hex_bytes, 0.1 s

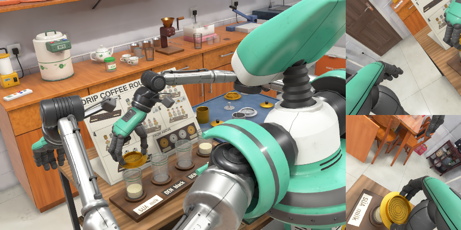R -155 528 849, 1 100 1, -83 1 -56, 55, tips 15 11 125, 24 81 125, 6 80 125, -10 43 55, -22 42 50. L -270 442 653, 0 100 0, 63 0 -78, 96, tips 15 12 123, 21 -106 124, 4 -106 125, -13 -107 122, -28 -104 102. Base. Camera 685, -3 43 90, 100 7 0

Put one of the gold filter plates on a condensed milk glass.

800813805800800800951800800800800800800800800800800800800800800800800800800800800800000800800800800800800800800800800800800800800800800800800
